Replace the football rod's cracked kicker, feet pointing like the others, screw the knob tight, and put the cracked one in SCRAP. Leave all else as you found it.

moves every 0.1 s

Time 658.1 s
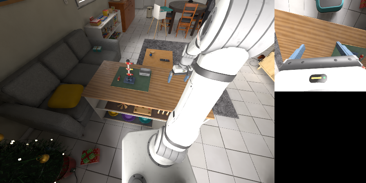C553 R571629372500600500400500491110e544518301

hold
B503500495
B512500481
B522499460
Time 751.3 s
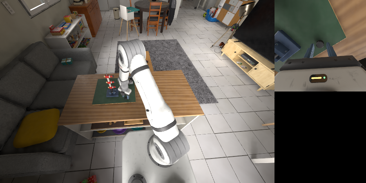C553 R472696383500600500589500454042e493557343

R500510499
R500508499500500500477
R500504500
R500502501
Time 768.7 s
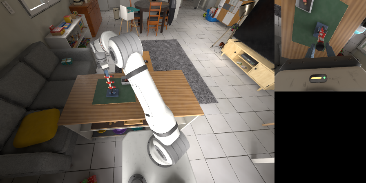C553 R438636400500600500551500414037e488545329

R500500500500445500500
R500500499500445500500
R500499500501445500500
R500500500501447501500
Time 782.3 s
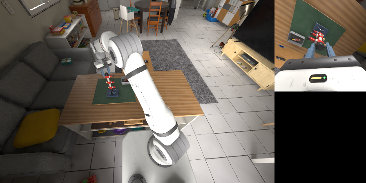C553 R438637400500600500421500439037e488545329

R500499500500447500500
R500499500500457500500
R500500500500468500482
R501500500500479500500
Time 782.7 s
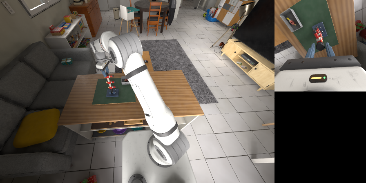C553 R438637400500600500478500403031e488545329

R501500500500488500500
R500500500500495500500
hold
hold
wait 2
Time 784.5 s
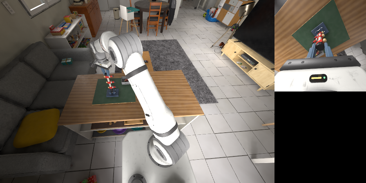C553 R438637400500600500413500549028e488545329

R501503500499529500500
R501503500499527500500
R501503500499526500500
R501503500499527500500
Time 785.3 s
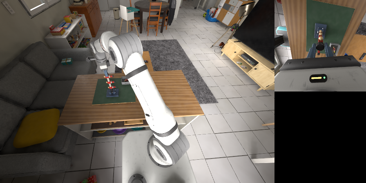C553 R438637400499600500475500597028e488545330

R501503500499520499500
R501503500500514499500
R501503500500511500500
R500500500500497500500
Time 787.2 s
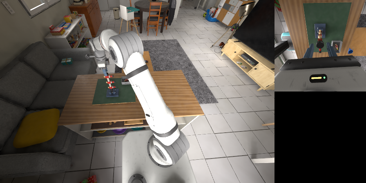C553 R438632400500600500486500599044e489543328

R507465490
R511465484
R513470481
R511478483
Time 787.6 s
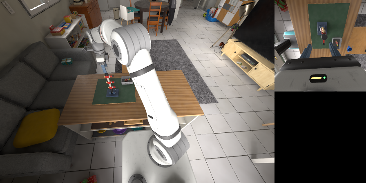C553 R442617394500600500486500599060e494535321

R508486488
R504492493
hold
hold
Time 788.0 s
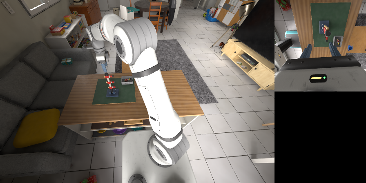C553 R444613391500600500486500599060e496532318

hold
R501500500
hold
hold
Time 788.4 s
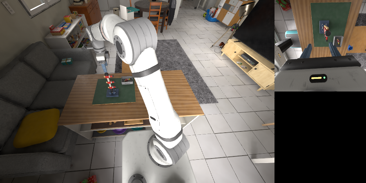C553 R444613391500600500486500599060e497532318

hold
hold
hold
hold
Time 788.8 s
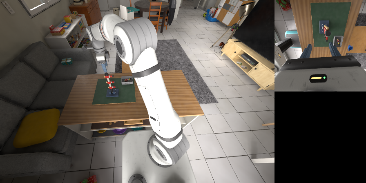C553 R444613391500600500486500599060e497532318

hold
hold
hold
hold
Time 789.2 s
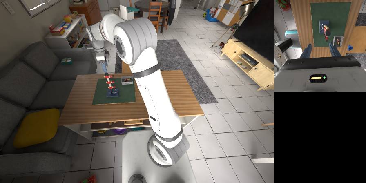C553 R444613391500600500486500599060e497532318

done
